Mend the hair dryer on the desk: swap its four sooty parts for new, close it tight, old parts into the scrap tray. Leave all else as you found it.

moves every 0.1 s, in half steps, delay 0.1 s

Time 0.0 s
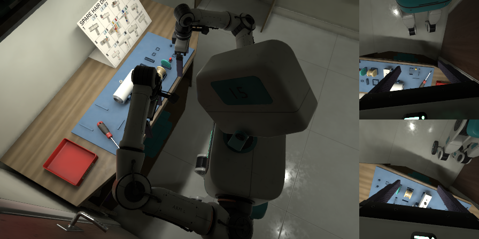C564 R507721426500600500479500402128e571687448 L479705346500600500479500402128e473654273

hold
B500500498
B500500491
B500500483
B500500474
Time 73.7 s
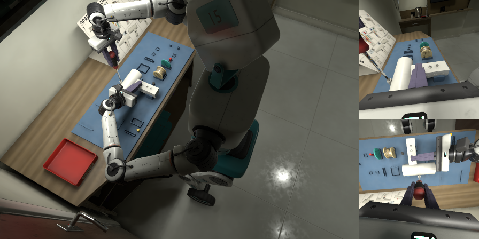C564 R427722428500600500421500439029e500664445 L453756423541545579589500454000e448717299

R497498501497618501500
R498500499500618500500
R497500501500616500500
R497500501500616500500
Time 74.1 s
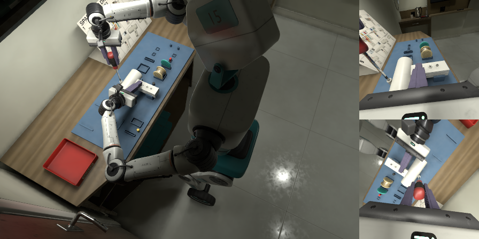C564 R427722428500600500403500522029e500663444 L453756423541545579589500454000e448717299

R497500501500618500500
R497500501500618500500
R496500502500616500500
R498500503500616500500
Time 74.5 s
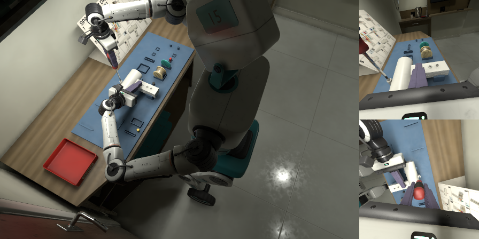C564 R426722428500600500456500590029e499662442 L453756423541545579589500454000e448717299

R499500502500618500500
R501500503500618500500e502490497
R501500503500616500500
R501500503500616500500
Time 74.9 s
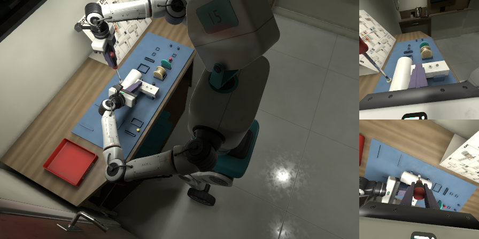C564 R426722428500600500541500591029e500661442 L453756423541545579589500454000e448717299

R501500503500618500500
R501500503500618500500
R502500501500616500500
R502500501500616500500e505486496
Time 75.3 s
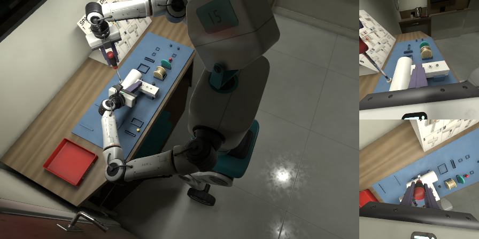C564 R426722429500600500597500525029e500659442 L453756423541545579589500454000e448717299

R502500501500618500500
R503500499500610500500
R503508499498568499500
R500516500498516499500
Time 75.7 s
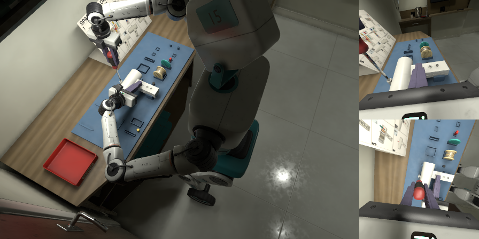C564 R427722429500600500585500447029e501657441 L453756423541545579589500454000e448717299

R497514501500454500500
R498508499500406500500
R497506501500386500500
R497506501500382500500
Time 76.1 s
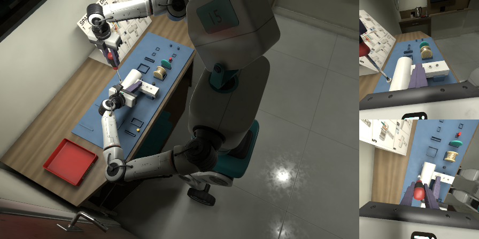C564 R427723429500600500599500486029e500659442 L453756423541545579589500454000e448717299

R497506501500380500500
R498506499500380500500
R498506499500382500500
R498506499500382500500
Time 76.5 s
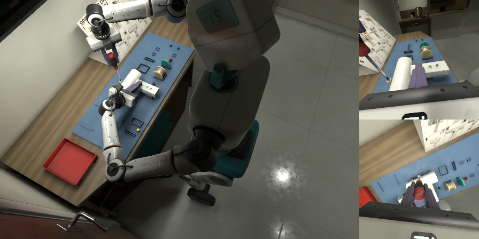C564 R426723428500600500573500568029e500661443 L453756423541545579589500454000e448717299

R498506499500380500500e499504502
R500506500500380500500
R501506498500382500500
R500506500501382498500
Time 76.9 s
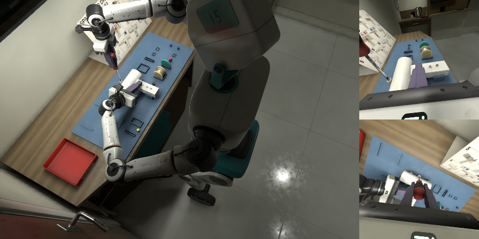C564 R426723428500600500494500600029e500662443 L453756423541545580589500454000e448717299

R500506500501380498500
R502506501500380500500
R502506501500380500500
R501506503500382500500
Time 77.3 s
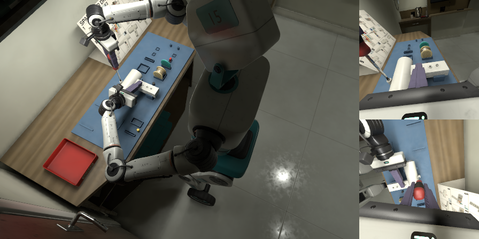C564 R427723428499600500419499558029e500664445 L453756423541545579589500454000e448717299

R499506502501382498500
R499506502500380500500
R501506503500380500500
R501506503500382500500
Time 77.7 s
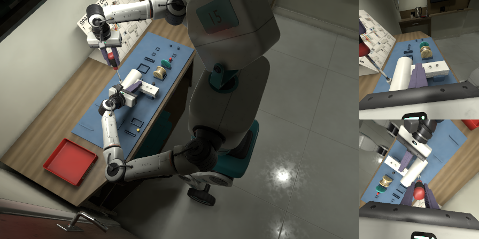C564 R427723428500600500404500473029e499665446 L453756423541545579589500454000e448717299

R499506502500382500500e501502503
R499506502500388500500
R499506502500430500500
R498506499500474500500
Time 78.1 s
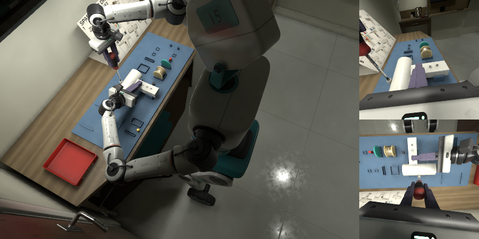C564 R427723428500600500453500412029e499666446 L453756423541545579589500454000e448717299

hold
hold
R500496500
R500488500500508500500
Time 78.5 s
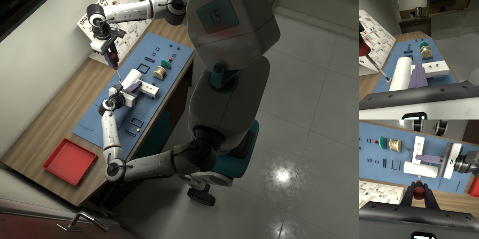C564 R427723428500600500457500410029e499666446 L453756423541545579589500454000e448717299

R500488500500548500500
R499494497500592500500
R498500499500614500500
R498500499499616502500
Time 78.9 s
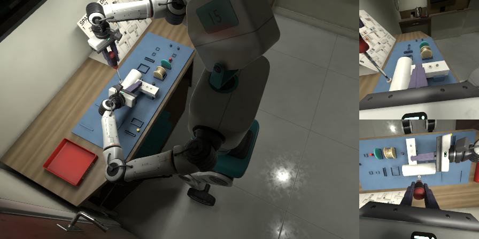C564 R427721428500600500421500439029e499664445 L453756423541545579589500454000e448717299

R498500499499616502500
R497500501498618499500
R496500499498618499500
R497500501500616500500e503488492
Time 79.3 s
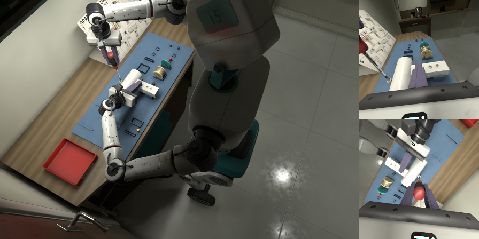C564 R427721428500600500403500523029e499664444 L453756423541545579589500454000e448717299

R497500501502616501500
R497500501500616500500
R499500502500618500500
R498500503500618500500
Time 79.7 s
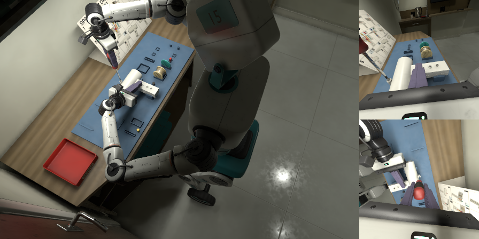C564 R426722428500600500455500589029e499662442 L453756423541545580589500454000e448717299

R499500502499616502500
R499500502500616500500
R499498504500618500500
R501500503500618500500
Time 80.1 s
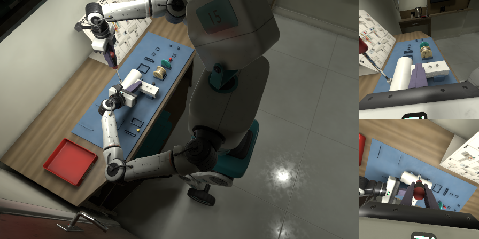C564 R426722428500600500541500591029e500661442 L453756423541545579589500454000e448717299

R501500503500616500500
R502500501500616500500
R502500501500618500500e503486495
R502500501498618499500
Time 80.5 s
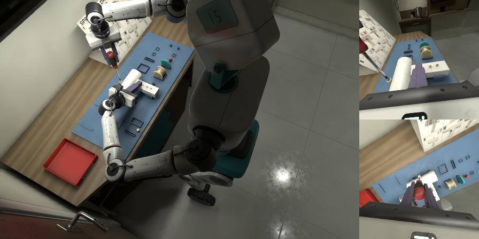C564 R426722429500600500597500526029e500659441 L453756423541545579589500454000e448717299

R503500499498616499500
R503502499500608500500
R500508500500568500500
R500516500500516500500
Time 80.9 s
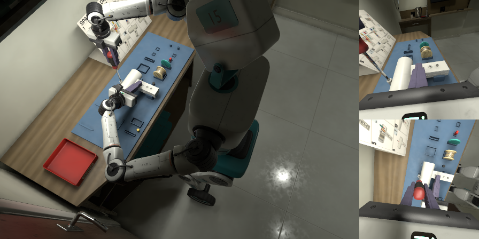C564 R427722429500600500585500447029e501657441 L453756423541545579589500454000e448717299

R500514500500454500500
R497508501500408500500
R497506501499386497500
R497506501501382498500
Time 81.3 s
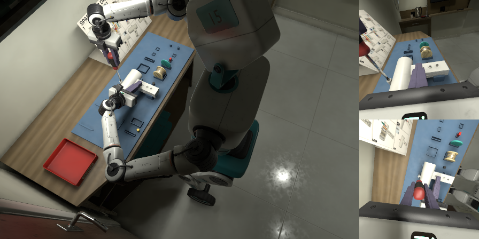C564 R427723429500600500599500486029e500659442 L453756423541545579589500454000e448717299

R498506499500380500500
R500506500500380500500
R500506500500382500500e499504504
R500506500500382500500
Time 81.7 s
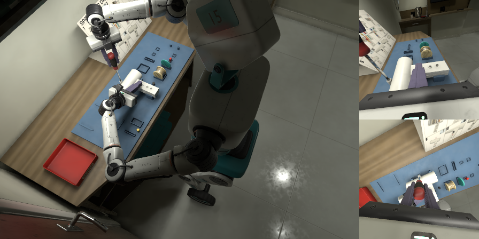C564 R426723428500600500573500568029e500661442 L453756423541545579589500454000e448717299

R498506499500380500500
R500506500501380498500
R500506500500380500500
R500506500500380500500
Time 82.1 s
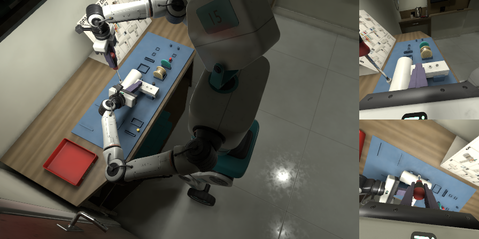C564 R426723428500600501493499600029e500662443 L453756423541545580589500454000e448717299

R500506500500382500500
R500506500500382500500
R499506502500380500500
R499506502500380500500
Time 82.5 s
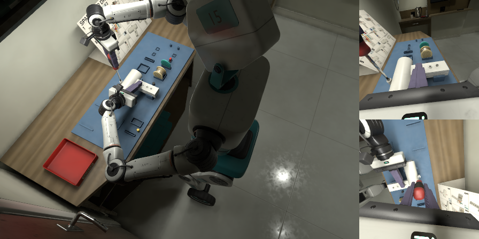C564 R427723428500600500419500558029e499664444 L453756423541545579589500454000e448717299

R499506502500382500500e502500504
R499506502500382500500
R499506502500380500500
R499506502500380500500
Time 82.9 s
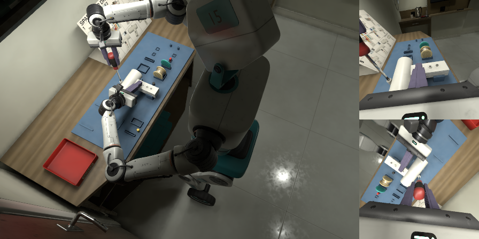C564 R427723428500600500403500474029e499665445 L453756423541545579589500454000e448717299

R499506502500380500500
R499506502500390500500
R500506500500430500500
hold
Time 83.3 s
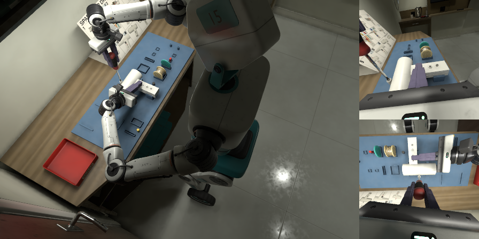C564 R427723428500600500453500412029e499666445 L453756423541545579589500454000e448717299

hold
hold
R499496502
R500488500498506499500
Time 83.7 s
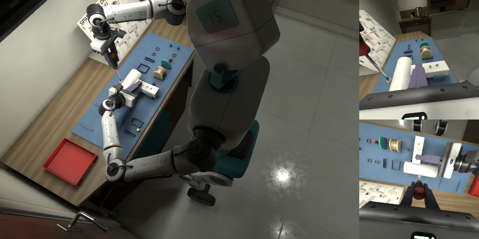C564 R427723428500600500457500410029e499666445 L453756423541545579589500454000e448717299

R500488500500548500500
R498494499500592500500
R498500499499612502500
R498500499499616502500
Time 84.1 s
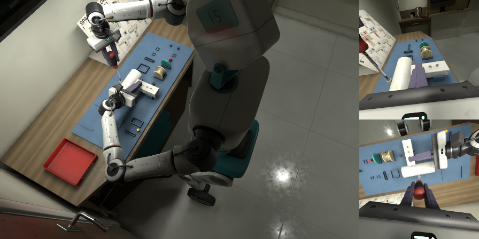C564 R427721428500600500415500448029e499665445 L453756423541545580589500454000e448717299

R500500500500618500500
R498500499498618499500
R498500499500616500500e500490493
R497500501500616500500
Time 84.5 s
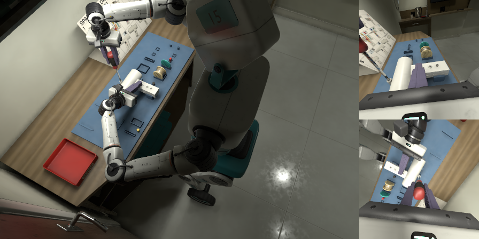C564 R427721428500600500406500533029e499663444 L453756423541545579589500454000e448717299

R497500501500616500500
R499500502500618500500
R499500502500618500500
R499500502499616502500
